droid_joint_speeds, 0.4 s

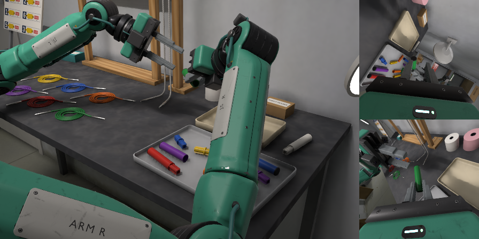R joints 50 42 -22 94 -84 82 -10, 663 -245 159, 27 79 -55, 75 -53 -39, 18. L joints 69 8 -53 86 -114 56 -82, 689 -164 189, 36 -81 -46, 35 -34 87, 34. Torso joints 470. Camera 52 -691 435, 70 56 -45, 62 -78 -1

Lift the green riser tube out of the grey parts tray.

[0.14, -0.09, -0.09, -0.01, -0.13, -0.07, 0.49, 1.00, 0.00, 0.00, 0.00, 0.00, 0.00, 0.00, 0.00, 0.69, 0.000]
